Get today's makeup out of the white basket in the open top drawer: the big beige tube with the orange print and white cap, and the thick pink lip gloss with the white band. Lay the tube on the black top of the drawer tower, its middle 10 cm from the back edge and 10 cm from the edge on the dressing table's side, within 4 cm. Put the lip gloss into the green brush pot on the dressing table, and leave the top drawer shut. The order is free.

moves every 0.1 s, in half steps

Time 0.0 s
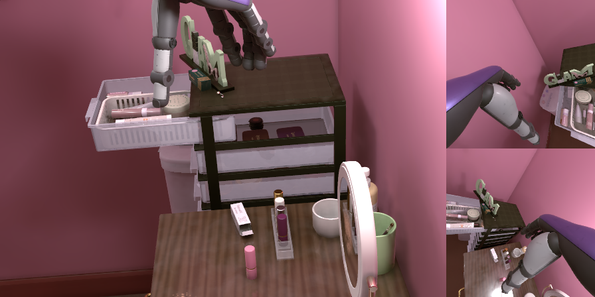C530 R483624532500600500570500572168t526481716i537682718m507683719r478684713l451681680e440520386 L416605660500600500430500428168t526519716i537318718m507317719r478316713l451319680e288565690

R497500497t507500500i500498500m500498500r500498500l500499501 L496498499
Rt510502500i501507497m500484501r499485503l498489506 L499498498
R499496498t508503500i501505498m499484501r497484503l496486507
Rt504509501i500498500m497487502r493483503l496486507
Rt502514501m498484500r494483502l496486506 L499496498
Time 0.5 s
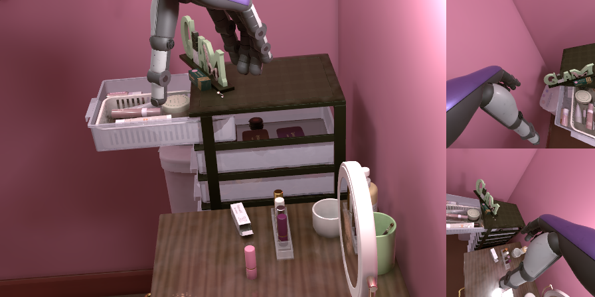C530 R483624532500600500570500572159t536489717i537683717m505666721r473665716l446665688e440520386 L416605660500600500430500428168t526519716i537318718m507317719r478316713l451319680e288565690

Rt502515501i500494501m501484499r496483501l497485505
Ri500494501m502484499r500484500l497485505
Ri500493501m502484498r501484500l498485504
Ri500493501m501485498r502484499l499485503
Ri500493501m501485497r502484499l499485503
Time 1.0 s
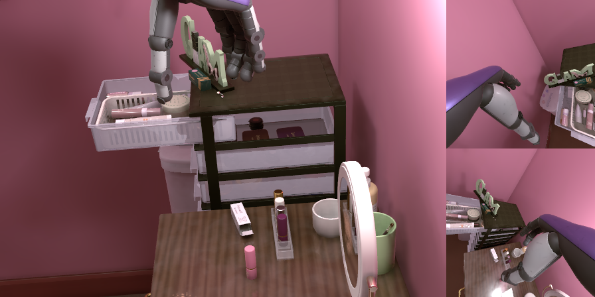C530 R483624532500600500570500572128t538501718i537672719m507638718r472637716l443639695e440520386 L416605660500600500430500428168t526519716i537318718m507317719r478316713l451319680e288565690

Ri500494500m500485496r502485498l500485502
Ri500494500m500485496r502485497l501486501
Ri500495500m500486495r502485497l503486501
Rm501486495r502485496l505487500
Rm501486494r502486496l505487499
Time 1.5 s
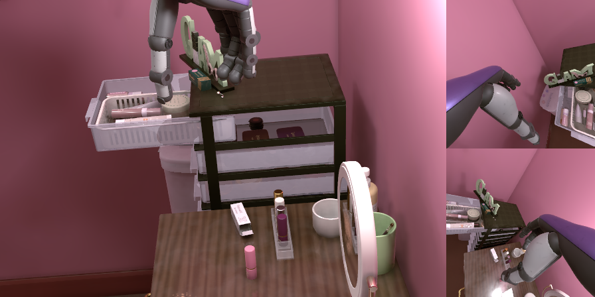C530 R483624532500600500570500572112t538501718i537664719m508614711r476612711l446616697e440520386 L416605660500600500430500428168t526519716i537318718m507317719r478316713l451319680e288565690

Rm500487494r502486495l506487499
R498496493m500487493r502486494l505487498
Rm500487493r502486494l505487498
R497496495m501488492r502487493l505487497
Rm501488492r502487493l506488497
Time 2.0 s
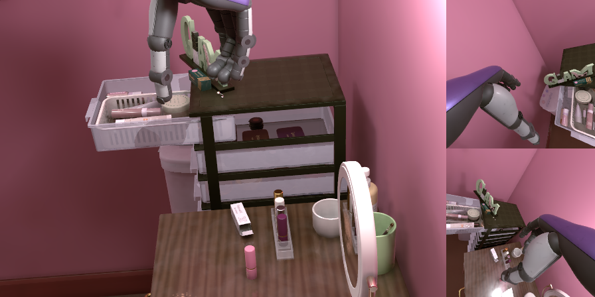C530 R483624531500600500570500572101t538501718i537664719m509593699r479589702l455595694e440520385 L416605660500600500430500428168t526519716i537318718m507317719r478316713l451319680e288565690

Rm500489492r502487493l506488496
R497498497t500499500m500494495r501493496l503494498
R488502507502504500500m500494495r501494496l502494498
R478510523503510503500m500494495r501494496l503494497
R466518543505518503500t500499500m500495495r501494496l503494497
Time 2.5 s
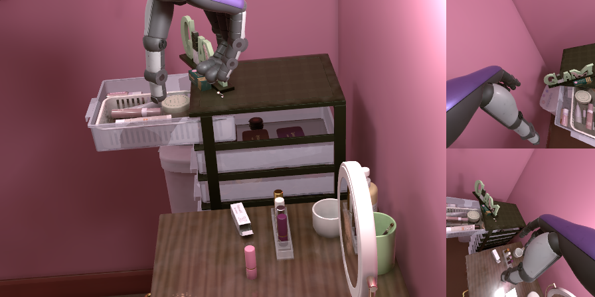C530 R480625535498600502574500568096t538500718i537664719m508581689r481575693l460582689e440517389 L416605660500600500430500428168t526519716i537318718m507317719r478316713l451319680e288565690

R455524555509522504500m501495495r501494495l503494497e534458602
R447528561511524505500m502495495r501494495l503494497e552478604
R447528563511524505500m501495495r500494495l503494497e547476615
R445530569513524507500t500499500m501495495r500494495l503495497
R440532575513526507500m501495495r501494495l503497498
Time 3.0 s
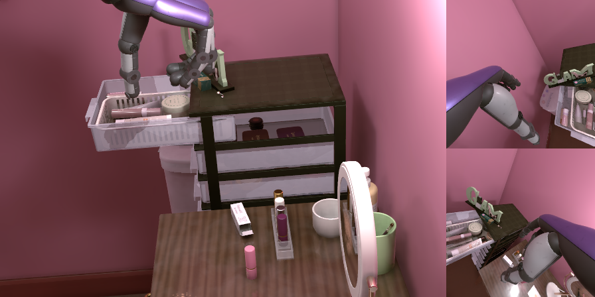C530 R466633554495599511588499547093t538499718i537664719m510573681r482565685l462573685e445506414 L416605660500600500430500428168t526519716i537318718m507317719r478316713l451319680e288565690

R437534577513526507500m501495495r501495495l503497498
R437534577515526508500m500495494r501495495l503498498
R443530570515524508500m500496494r501495495e542510636
R450526559510520509500t500499500m500496494r501495495l503499499e566546607
R456524551510518509500m500496494r501495495l503499498e581570589
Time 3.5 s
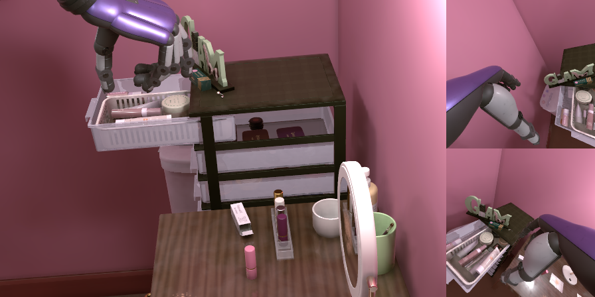C530 R452641573495598521597500523091t538498718i537664719m511566672r484558678l463570683e449501449 L416605660500600500430500428168t526519716i537318718m507317719r478316713l451319680e288565690

R463524546510516509500t500503500m500496494r501495494e586582577
R467524541508512508500m500496494r501495494e582588568
R470524538506510508500m499496494r500495494l503499498e577594563
R472526536509512506500m499496494r500496494e577602561
R477534533509510506500m499497494r500496494l504499498e574610560
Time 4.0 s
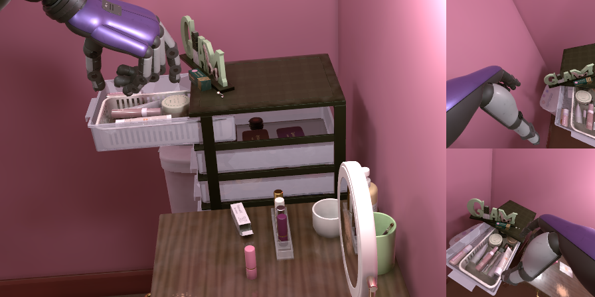C530 R443648585496596528600502509084t538501718i537664719m510560662r484551669l464567679e465519468 L416605660500600500430500428168t526519716i537318718m507317719r478316713l451319680e288565690

R485548527507508506500m500497494r501496494l504499498e569616555
R490556522505508505500m500497494r501496494l504499498e567620546
R498558516505504505500m500497494r501496494l504499498e553608534
R504558507m500497494r500497494l505499498e538584520
R506546500503500503500m500497494l505500498e527562509
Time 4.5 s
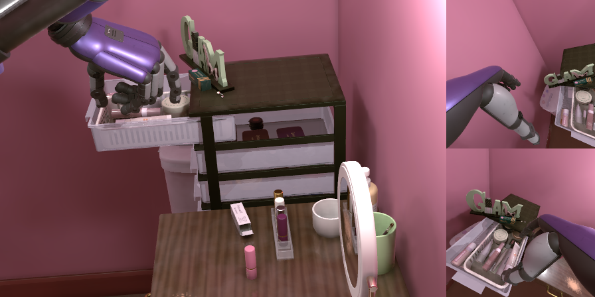C530 R442663590494595530600505504082t538501718i537664719m510555652r485546660l462562675e478542480 L416605660500600500430500428168t526519716i537318718m507317719r478316713l451319680e288565690

R507532496m500498494r500498496l505500498e517544504
R505516495m500498495r501499496e512530501
Rm500499496l505500498e505516503
Rm500500497r500499497
Rm500501497r500499497l505500498
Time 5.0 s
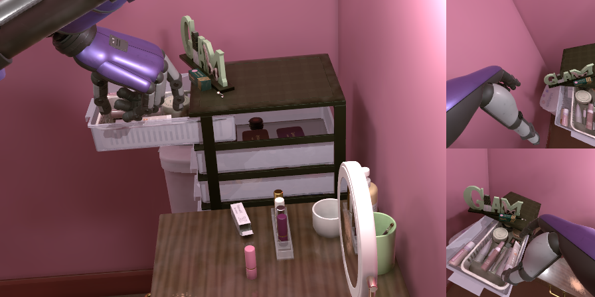C530 R443666590494595531600505504081t538501718i537664719m510553645r485545656l462559672e480546480 L416605660500600500430500428168t526519716i537318718m507317719r478316713l451319680e288565690

R498500500r500500497l505500498
R498508500m500501498r500500497e508524510
R498516500m500501497r500500497l505500498e509534515
R499526498500500498500r500500497e512544518
R499532498m500501497r500500497l504500498e514550518
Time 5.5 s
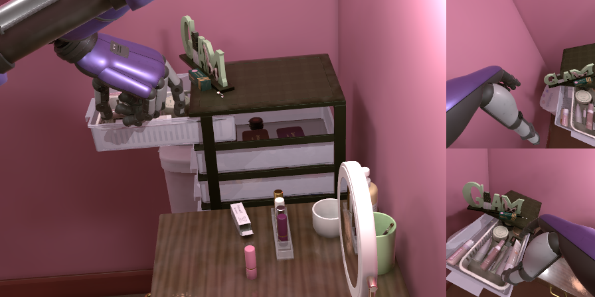C530 R443671590495595531600504504082t538501718i537664719m510555641r485545651l464557668e481551481 L416605660500600500430500428168t526519716i537318718m507317719r478316713l451319680e288565690

R498532500500500498500r500500497l504500498e514552520
R498528500m500501498r500500497e513548516
R498522500m500501498r500500497l504500498e510538511
R498516500500500500500m500501498r500500497l504500498e508534508
R498506500m500501498r500500497
